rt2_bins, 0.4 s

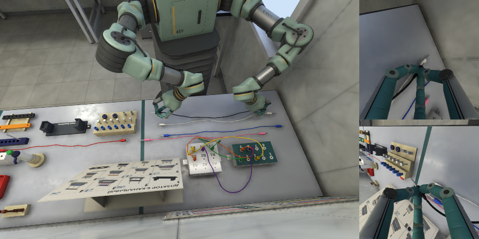R 413 -236 119, -9 -63 -77, 43 67 -60, 4, tips 0 -8 142, 11 3 143, -11 3 143. L 507 293 51, 12 69 -71, 12 70 71, 2, tips 0 5 141, 11 -3 143, -11 -2 144. Base. Camera 802 -242 777, -44 12 -89, 28 96 0

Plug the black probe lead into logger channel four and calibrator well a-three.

0 128 129 129 128 128 128 232 128 128 128 128 128 128 128 128 128 128 127 129 128 128 128 242 128 128 128 128 128 128 128 128 128 128 128 128
